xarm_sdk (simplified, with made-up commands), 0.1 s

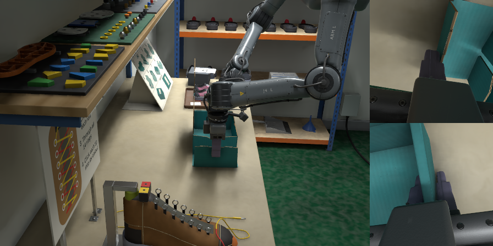R 398 -61 29, 43 5 -90, 10 -100 -1, 19. L 358 267 70, 0 0 -100, 9 -100 0, 0. Base. Camera 330 1507 739, 10 -91 -41, -99 -12 1
right.set_servo_cartesian([397.8, -61.2, 29.0, -179.7, -25.6, 5.3])
right.set_gripper_position(169)
left.set_servo_cartesian([357.6, 267.5, 69.7, -179.9, -0.1, 5.3])
left.set_gripper_position(0)
base.move(0.0, 0.0, 0.0)

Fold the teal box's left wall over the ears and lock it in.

right.set_servo_cartesian([397.1, -62.8, 18.4, -180.3, -26.9, 5.5])
left.set_servo_cartesian([357.3, 270.9, 62.3, -186.4, 0.2, 5.3])
left.set_gripper_position(362)
base.move(-0.1, 0.0, 0.0)
